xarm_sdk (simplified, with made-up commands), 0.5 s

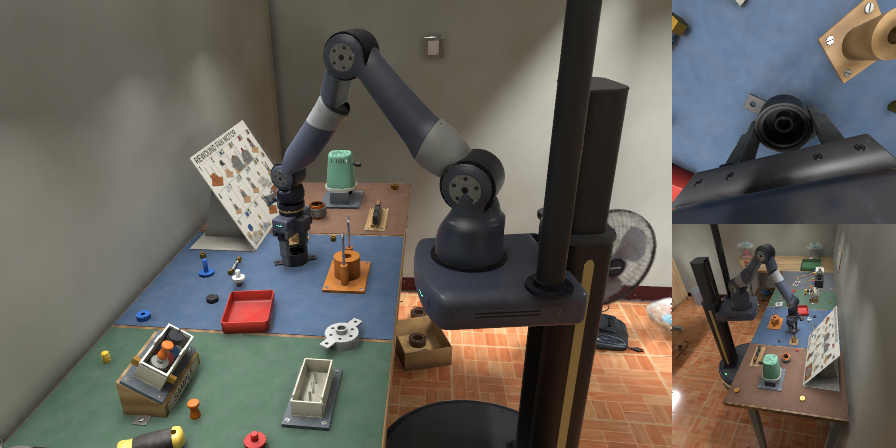R 458 -213 17, 0 -1 -100, -53 -85 0, 68. Base. Camera 344 1082 668, 0 -92 -40, -100 2 -5
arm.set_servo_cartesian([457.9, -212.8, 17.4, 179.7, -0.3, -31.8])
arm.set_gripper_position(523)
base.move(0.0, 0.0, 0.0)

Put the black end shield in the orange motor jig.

arm.set_servo_cartesian([455.3, -211.3, 96.0, 179.7, -0.2, -16.1])
arm.set_gripper_position(447)
base.move(0.0, 0.1, 0.0)
